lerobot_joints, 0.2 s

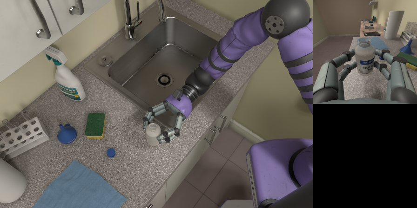R joints -38 48 11 115 81 71 -71, 173 484 947, -73 65 -21, 67 75 0, 40, tips 18 -27 146, 18 29 147, -18 28 146, -18 -28 146. Torso joints 530. Camera -199 465 1741, 51 2 -86, 1 -100 -1
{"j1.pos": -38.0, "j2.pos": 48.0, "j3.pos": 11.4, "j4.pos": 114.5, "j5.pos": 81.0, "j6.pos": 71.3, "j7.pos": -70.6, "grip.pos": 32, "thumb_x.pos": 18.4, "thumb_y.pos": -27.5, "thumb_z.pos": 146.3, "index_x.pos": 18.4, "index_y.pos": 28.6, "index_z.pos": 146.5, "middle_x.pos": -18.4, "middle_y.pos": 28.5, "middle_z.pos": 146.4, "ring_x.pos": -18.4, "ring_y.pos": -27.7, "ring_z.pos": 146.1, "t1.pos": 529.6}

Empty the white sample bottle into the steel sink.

{"j1.pos": -34.5, "j2.pos": 45.1, "j3.pos": 9.8, "j4.pos": 113.9, "j5.pos": 81.2, "j6.pos": 72.9, "j7.pos": -67.3, "grip.pos": 20, "thumb_x.pos": 18.4, "thumb_y.pos": -20.6, "thumb_z.pos": 144.4, "index_x.pos": 18.4, "index_y.pos": 17.7, "index_z.pos": 143.8, "middle_x.pos": -18.4, "middle_y.pos": 18.1, "middle_z.pos": 143.9, "ring_x.pos": -18.4, "ring_y.pos": -18.6, "ring_z.pos": 143.9, "t1.pos": 529.6}
